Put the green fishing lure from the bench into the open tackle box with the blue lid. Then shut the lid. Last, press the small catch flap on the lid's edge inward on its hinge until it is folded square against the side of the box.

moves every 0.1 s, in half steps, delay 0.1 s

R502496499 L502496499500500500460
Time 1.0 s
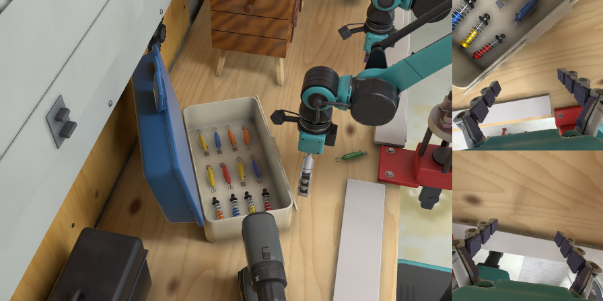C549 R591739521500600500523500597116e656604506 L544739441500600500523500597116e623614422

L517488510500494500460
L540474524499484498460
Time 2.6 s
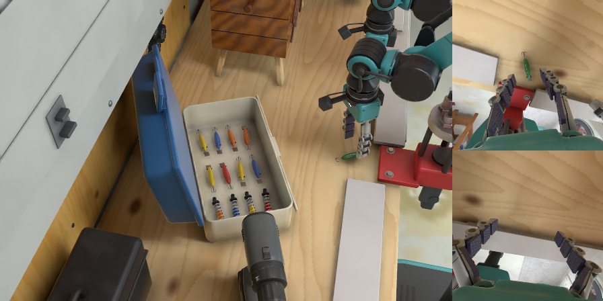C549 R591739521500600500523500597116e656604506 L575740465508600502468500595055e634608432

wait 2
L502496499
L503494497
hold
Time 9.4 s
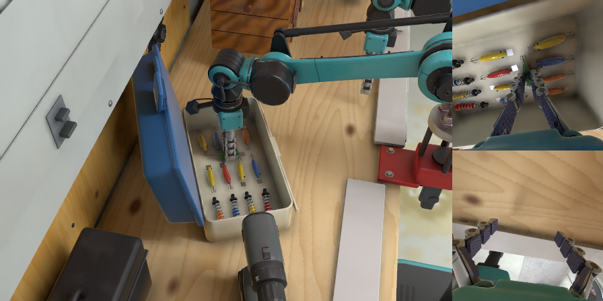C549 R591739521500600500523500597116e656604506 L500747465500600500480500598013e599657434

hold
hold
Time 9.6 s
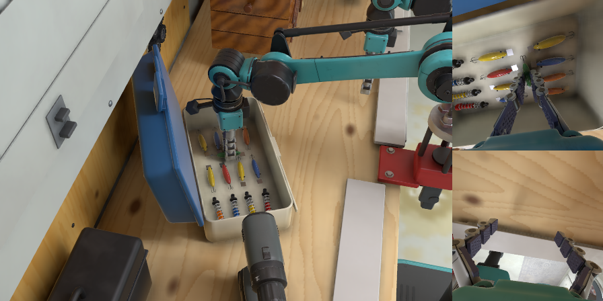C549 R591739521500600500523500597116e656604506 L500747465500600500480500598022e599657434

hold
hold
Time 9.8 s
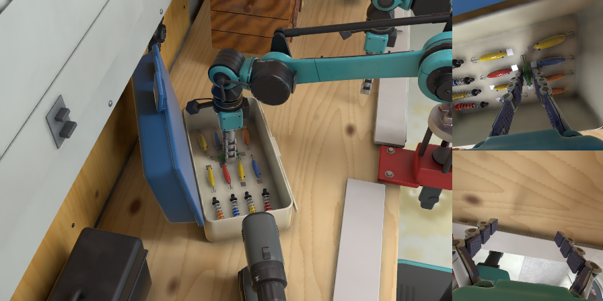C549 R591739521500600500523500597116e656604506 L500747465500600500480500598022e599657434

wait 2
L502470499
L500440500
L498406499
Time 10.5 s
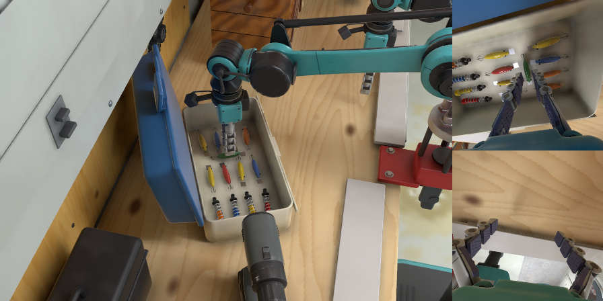C549 R591739521500600500523500597116e656604506 L500737465500600500480500598022e601652434

L482396501498500513500
L478408502495500526500
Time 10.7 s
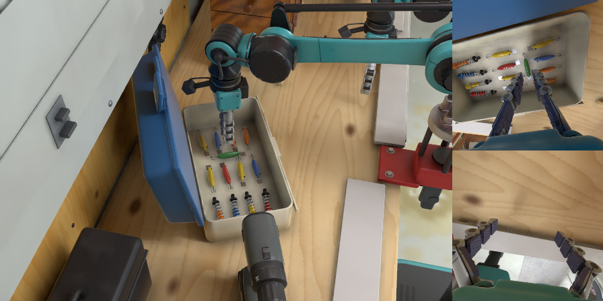C549 R591739521500600500523500597116e656604506 L498728465498600500480500598022e602649434

L473416501492500538500
L470410503492500544500
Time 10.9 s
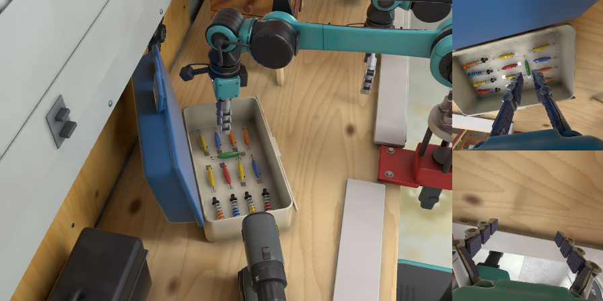C549 R591739521500600500523500597116e656604506 L496720465491600498480500598022e605642434

L464396504490500546500
L458384506490500546500
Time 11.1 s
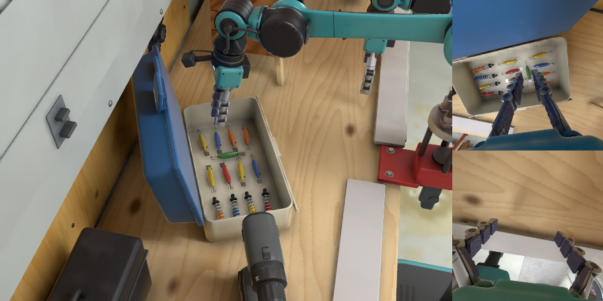C549 R591739521500600500523500597116e656604506 L493713466478598496480500598022e609635434

L454380505490500546500
L452378506490500546500
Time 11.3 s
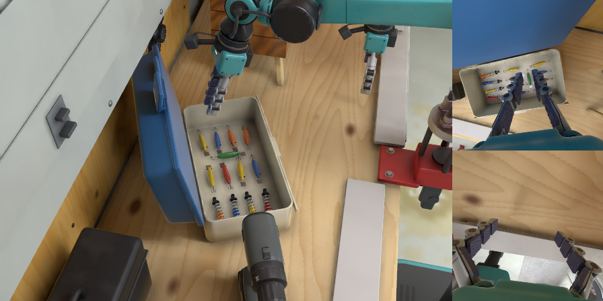C549 R591739521500600500523500597116e656604506 L489703466466594493480500598022e612629434

L454378505491500548500
L454378505489500549500
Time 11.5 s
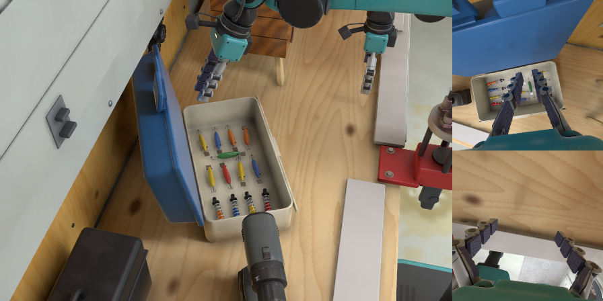C549 R591739522500600500523500597116e656604506 L485693467454588490480500598022e615626434

L456380504490500546500
L462394507491500542500
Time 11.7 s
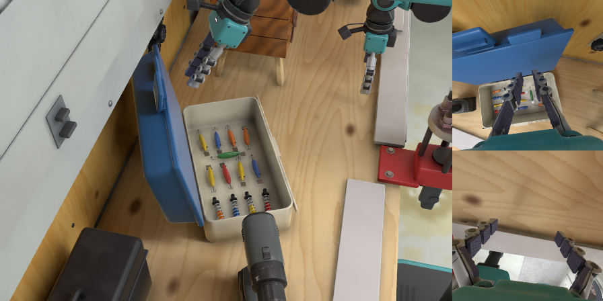C549 R591739521500600500523500597116e656604506 L481683467442581488479500598022e618623435

L470414504493500533500
L482446501496500522500
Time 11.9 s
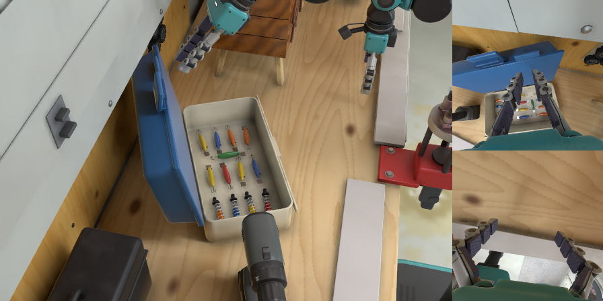C549 R591739522500600500523500597116e656604506 L478675468434573486479500598022e620621435

L492472500
hold
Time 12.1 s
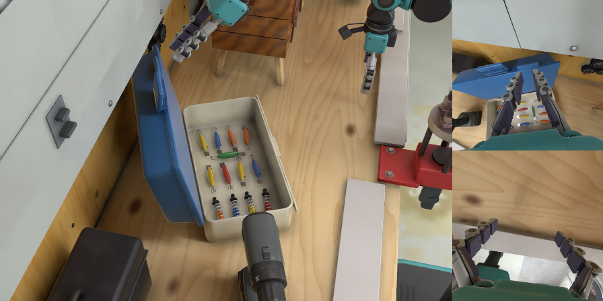C549 R591739522500600500523500597116e656604506 L476671468429569485479500598022e620621435

hold
hold
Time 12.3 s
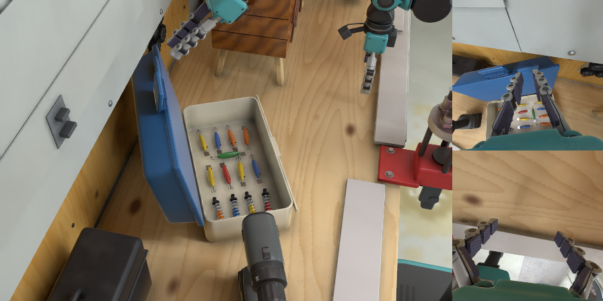C549 R591739522500600500523500597116e656604506 L476670468429569485479500598022e620621435

L494504495499500502540
L484514494500500500540
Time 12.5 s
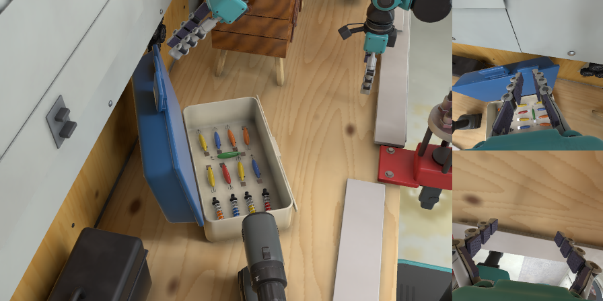C549 R591739522500600500523500597116e656604506 L475670468428568485479500598022e620621435

L477520492500500500540
L473524491500502500540
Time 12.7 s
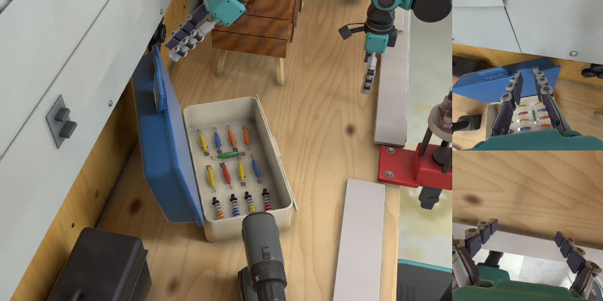C549 R591739522500600500523500597116e656604506 L473672468429568485479500598042e618623435

L473524491500502500530
L474524491
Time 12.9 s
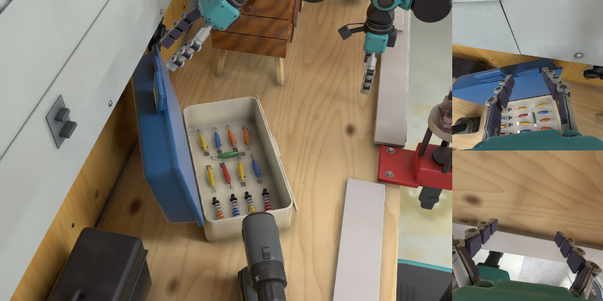C549 R591739522500600500523500597116e656604506 L471675467428568485480500598066e616625435

L475522493
L477522494
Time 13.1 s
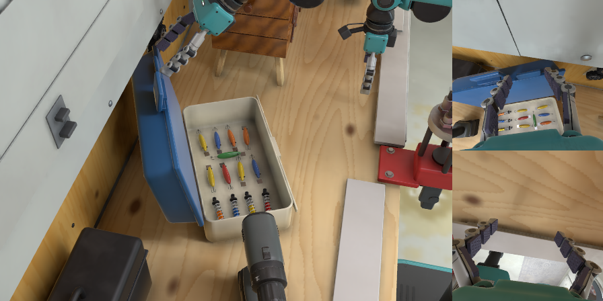C549 R591739521500600500523500597116e656604506 L468677466429568485480500598072e614628436

L484516496
hold
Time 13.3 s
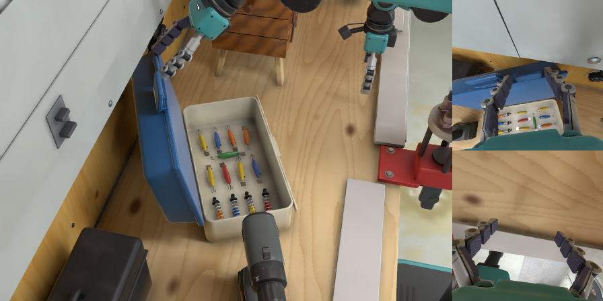C549 R591739521500600500523500597116e656604506 L466679466429568485480500598072e612631436

hold
L503496497
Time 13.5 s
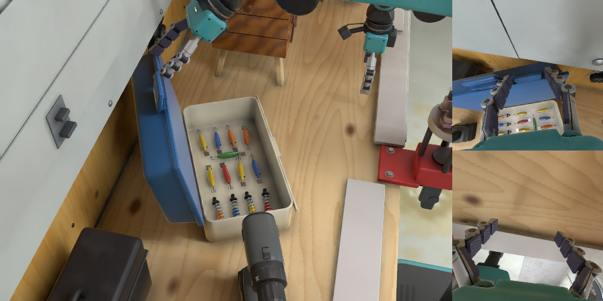C549 R591739522500600500523500597116e656604506 L466679466429568485480500598072e612631436

hold
hold
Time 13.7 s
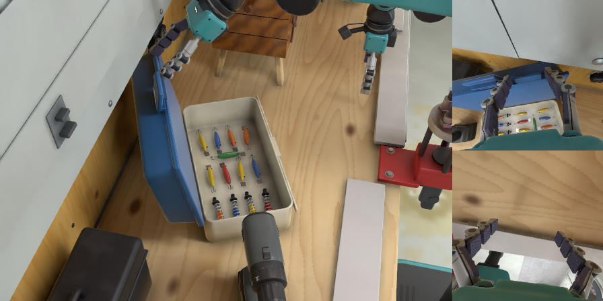C549 R591739521500600500523500597116e656604506 L466679466428568485480500598072e612631436

hold
L502496499500500500460
L504496499500500500460
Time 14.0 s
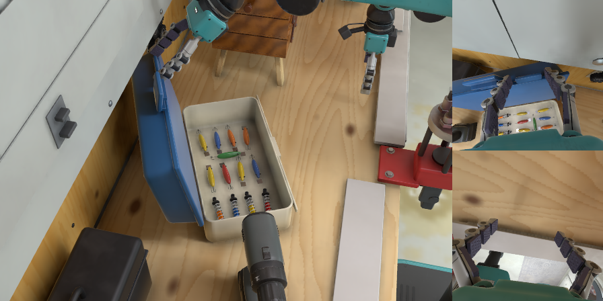C549 R591739521500600500523500597116e656604506 L466679466428568485480500598072e612631436

L504496499501500502460
L504496499501500502460
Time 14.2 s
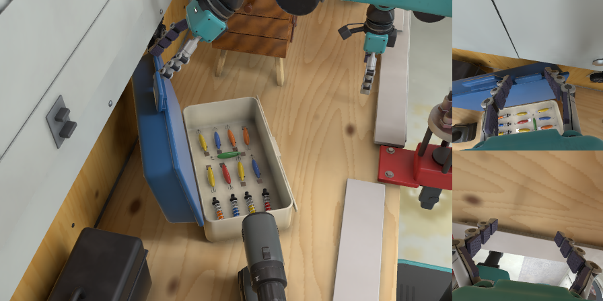C549 R591739522500600500523500597116e656604506 L466679466429568485480500598062e612631436

L503496497500500500490
L503496497500500500490
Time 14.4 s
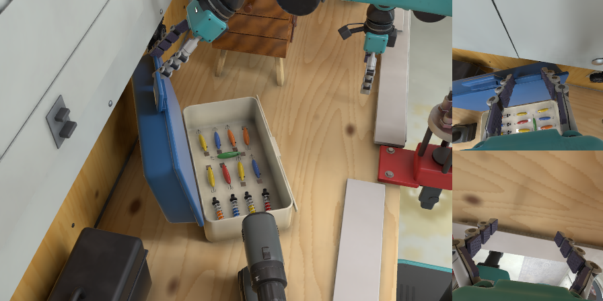C549 R591739522500600500523500597116e656604506 L466679466428568486480500598059e612631436

L506496498500500500490
L521494502499500498500
L541490507501500496500
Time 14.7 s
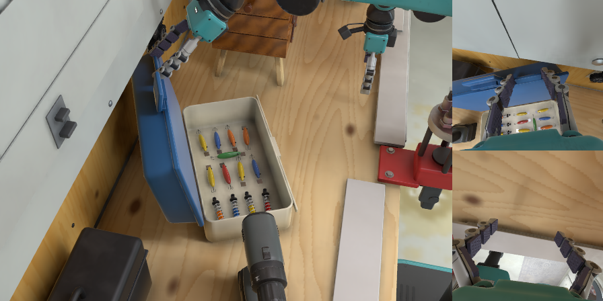C549 R591739522500600500523500597116e656604506 L466679466428568486480500598059e613630436

L570488513502500493500
L594490517504500491500
